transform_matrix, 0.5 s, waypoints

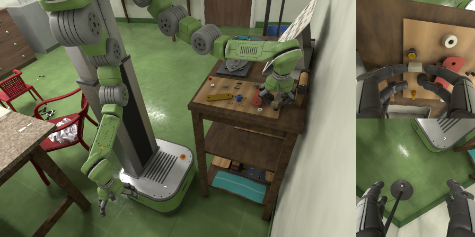R 176 -430 653, 0 0 -100, 60 80 0, 126, tips 18 -74 147, 18 74 147, -18 74 147, -18 -74 147. L 655 128 878, -3 25 -97, -100 -10 1, 29, tips 18 23 131, 18 -23 131, -18 -22 130, -18 23 130. Base. Camera 692 -651 1483, -42 61 -67, 88 45 -14
right matrix: -0.797 0.604 -0.001 0.176 0.604 0.797 0.002 -0.430 0.002 0.001 -1.000 0.653; gripper: 0.126; thumb: 0.018 -0.074 0.147; index: 0.018 0.074 0.147; middle: -0.018 0.074 0.147; ring: -0.018 -0.074 0.147
left matrix: 0.094 -0.995 -0.031 0.655 -0.962 -0.099 0.253 0.128 -0.255 0.006 -0.967 0.878; gripper: 0.029; thumb: 0.018 0.023 0.131; index: 0.018 -0.023 0.131; middle: -0.018 -0.022 0.130; ring: -0.018 0.023 0.130
base: 0.000 0.000 0.000

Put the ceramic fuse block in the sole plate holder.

right matrix: -0.797 0.604 -0.002 0.176 0.604 0.797 0.002 -0.430 0.002 0.000 -1.000 0.653
left gripper: 0.007; thumb: 0.018 0.013 0.127; index: 0.018 -0.010 0.125; middle: -0.018 -0.010 0.126; ring: -0.018 0.010 0.126
